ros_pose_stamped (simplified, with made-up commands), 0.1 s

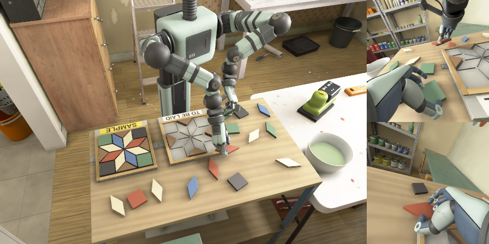R 588 -182 57, 33 30 -90, 67 -74 0, 21, tips 14 16 91, 14 61 92, 5 38 54, -8 35 49. L 391 -45 31, 3 -58 -81, -100 -5 0, 41, tips 13 -3 98, 13 -76 98, 5 -37 62, -8 -34 56. Base. Camera 1001 -658 874, -57 37 -73, 55 83 -1
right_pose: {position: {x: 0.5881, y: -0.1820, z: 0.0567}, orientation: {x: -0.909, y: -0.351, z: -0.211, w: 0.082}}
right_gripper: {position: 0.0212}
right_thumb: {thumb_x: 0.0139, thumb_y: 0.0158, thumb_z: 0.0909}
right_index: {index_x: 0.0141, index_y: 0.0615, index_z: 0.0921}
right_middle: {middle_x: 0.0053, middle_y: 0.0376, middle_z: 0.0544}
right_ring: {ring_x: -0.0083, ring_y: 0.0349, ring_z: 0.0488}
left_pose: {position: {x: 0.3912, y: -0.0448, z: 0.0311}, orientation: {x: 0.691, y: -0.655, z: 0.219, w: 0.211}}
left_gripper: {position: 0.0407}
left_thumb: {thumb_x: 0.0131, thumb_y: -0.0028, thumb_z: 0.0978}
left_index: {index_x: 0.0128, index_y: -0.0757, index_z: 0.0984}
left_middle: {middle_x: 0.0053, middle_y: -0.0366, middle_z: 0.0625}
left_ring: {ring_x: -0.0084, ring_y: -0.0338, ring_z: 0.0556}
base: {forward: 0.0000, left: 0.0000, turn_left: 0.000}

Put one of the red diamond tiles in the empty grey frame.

right_pose: {position: {x: 0.5484, y: -0.2118, z: 0.0588}, orientation: {x: -0.888, y: -0.406, z: -0.196, w: 0.094}}
right_gripper: {position: 0.0062}
right_thumb: {thumb_x: 0.0139, thumb_y: 0.0227, thumb_z: 0.0889}
right_index: {index_x: 0.0147, index_y: 0.0534, index_z: 0.0890}
right_middle: {middle_x: 0.0054, middle_y: 0.0378, middle_z: 0.0533}
right_ring: {ring_x: -0.0083, ring_y: 0.0351, ring_z: 0.0478}
left_pose: {position: {x: 0.3912, y: -0.0445, z: 0.0310}, orientation: {x: 0.691, y: -0.655, z: 0.219, w: 0.211}}
left_gripper: {position: 0.0410}
left_thumb: {thumb_x: 0.0131, thumb_y: -0.0026, thumb_z: 0.0978}
left_index: {index_x: 0.0120, index_y: -0.0758, index_z: 0.0984}
left_middle: {middle_x: 0.0053, middle_y: -0.0373, middle_z: 0.0625}
left_ring: {ring_x: -0.0077, ring_y: -0.0338, ring_z: 0.0557}
